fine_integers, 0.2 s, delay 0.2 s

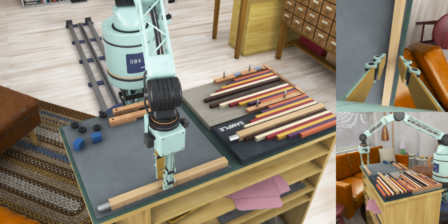R 1010 -182 55, 0 0 -100, 100 8 0, 39. Camera 1735 -456 927, -74 29 -61, 37 93 0
101008,-18230,5466,-21316,-23058,60,3899

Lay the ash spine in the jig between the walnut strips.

100985,-18180,5163,-21346,-23087,23,1799
